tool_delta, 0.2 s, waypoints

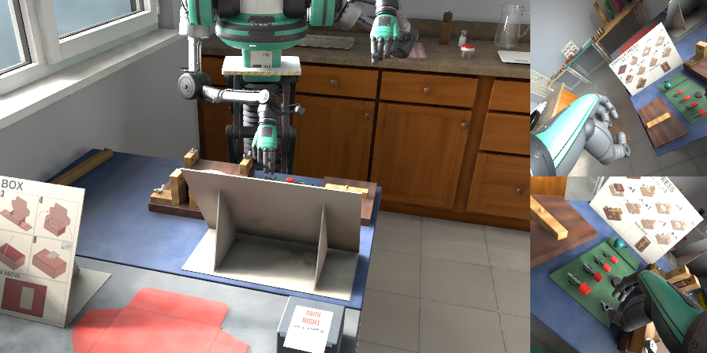R 19 732 1465, 0 100 1, -11 1 -99, 22, tips 15 28 124, 24 66 125, 6 65 125, -10 40 66, -22 39 60. L 317 384 1431, 0 100 0, 22 0 97, 15, tips 18 -26 107, 17 -68 108, 6 -43 74, -10 -40 66, -21 -40 59. Base. Camera 1542, 0 46 89, 100 0 0

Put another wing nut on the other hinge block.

R500499509500500501501t500500500i500501500m500500501r500500500l501499500 L500500500t500500500i500500500m500500500r499500500l500500499 B500500500
